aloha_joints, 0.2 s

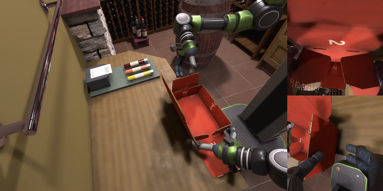R joints 18 -2 97 73 -102 67, 488 -161 922, 33 51 -79, 21 -86 -47, 46, tips 0 -32 145, 12 31 147, -12 31 147. L joints 10 -1 82 61 -56 162, 502 105 845, -5 -78 -63, 100 -6 0, 126, tips 0 88 137, 12 -80 142, -12 -85 140. Torso joints 710. Base. Camera 750 266 1410, -8 -61 -78, -95 28 -12
[0.169, -0.011, 1.427, 1.067, -0.978, 2.819, 1.00, 0.000, 0.088, 0.137, 0.012, -0.080, 0.142, -0.012, -0.085, 0.140, 0.321, -0.040, 1.693, 1.271, -1.785, 1.168, 0.36, 0.000, -0.032, 0.145, 0.012, 0.031, 0.147, -0.012, 0.031, 0.147, 0.710, 0.000, 0.000, 0.000]

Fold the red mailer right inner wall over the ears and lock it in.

[0.168, -0.011, 1.427, 1.067, -0.977, 2.819, 1.00, 0.000, 0.073, 0.144, 0.012, -0.070, 0.147, -0.012, -0.073, 0.145, 0.308, -0.038, 1.690, 1.271, -1.778, 1.175, 0.36, 0.000, -0.032, 0.146, 0.012, 0.031, 0.147, -0.012, 0.031, 0.147, 0.710, 0.000, 0.000, 0.000]
